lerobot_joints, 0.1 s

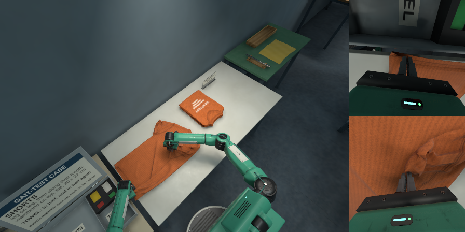R joints 71 20 -77 65 -109 89 105, 718 -130 830, -1 -1 -100, -88 -47 1, 4. L joints 90 44 -108 85 -89 71 126, 657 305 838, 1 1 -100, 100 -7 1, 4. Torso joints 616. Base. Camera 195 235 2240, 44 -35 -82, -67 -74 -4
{"right_j1.pos": 71.5, "right_j2.pos": 20.1, "right_j3.pos": -77.2, "right_j4.pos": 65.3, "right_j5.pos": -108.6, "right_j6.pos": 88.8, "right_j7.pos": 105.4, "right_grip.pos": 4, "left_j1.pos": 89.6, "left_j2.pos": 44.1, "left_j3.pos": -108.4, "left_j4.pos": 84.7, "left_j5.pos": -89.3, "left_j6.pos": 71.0, "left_j7.pos": 126.5, "left_grip.pos": 3, "t1.pos": 616.4, "forward.pos": 0.0, "left.pos": 0.0, "turn_left.pos": 0.0}

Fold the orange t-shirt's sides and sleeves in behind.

{"right_j1.pos": 71.5, "right_j2.pos": 20.1, "right_j3.pos": -77.2, "right_j4.pos": 65.3, "right_j5.pos": -108.5, "right_j6.pos": 88.8, "right_j7.pos": 104.9, "right_grip.pos": 20, "left_j1.pos": 89.5, "left_j2.pos": 44.1, "left_j3.pos": -108.4, "left_j4.pos": 84.7, "left_j5.pos": -89.2, "left_j6.pos": 71.0, "left_j7.pos": 126.5, "left_grip.pos": 22, "t1.pos": 616.4, "forward.pos": 0.0, "left.pos": 0.1, "turn_left.pos": 0.0}
